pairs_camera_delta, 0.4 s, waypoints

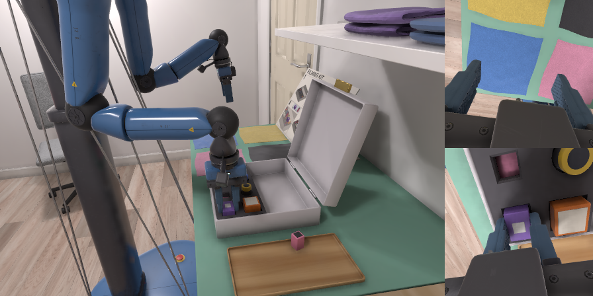R 14 146 731, 7 90 43, 99 -11 8, 29. L 22 -216 1191, 17 89 43, 12 42 -90, 94. Base. Camera 517, -6 -90 -43

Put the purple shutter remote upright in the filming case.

R: position x=+0 y=+0 z=+0 grip=+12 | L: position x=+0 y=+0 z=+0 | base forward=+0 left=+0 turn_left=+0.0
